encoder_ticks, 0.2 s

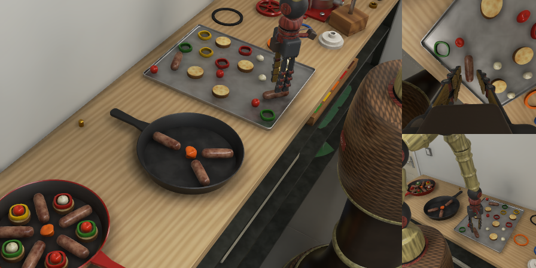R joints 39 17 47 101 1 15 -62, 369 -269 70, 0 1 -100, 39 -92 -1, 41. Torso joints 411. Base. Camera 621 1237 1226, -1 -73 -68, -100 -5 7
2488,2238,2585,3197,2056,2222,1341,41,411,0,0,2048

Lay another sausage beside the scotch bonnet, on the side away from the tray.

2486,2258,2593,3184,2057,2207,1342,41,411,0,0,2048
